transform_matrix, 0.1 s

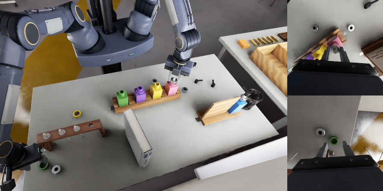R 567 -498 52, 0 0 -100, -1 -100 0, 50. L 475 152 131, 0 0 -100, 75 66 0, 30. Base. Camera 826 -215 693, -48 28 -83, 44 90 5
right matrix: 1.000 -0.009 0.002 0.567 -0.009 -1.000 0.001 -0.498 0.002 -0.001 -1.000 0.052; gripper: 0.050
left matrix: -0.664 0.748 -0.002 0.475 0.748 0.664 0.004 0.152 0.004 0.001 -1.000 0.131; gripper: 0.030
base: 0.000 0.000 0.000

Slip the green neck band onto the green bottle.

right matrix: 1.000 -0.009 0.001 0.567 -0.009 -1.000 0.000 -0.498 0.001 0.000 -1.000 0.052
left matrix: -0.250 0.968 0.000 0.475 0.968 0.250 0.004 0.152 0.004 0.001 -1.000 0.130; gripper: 0.021
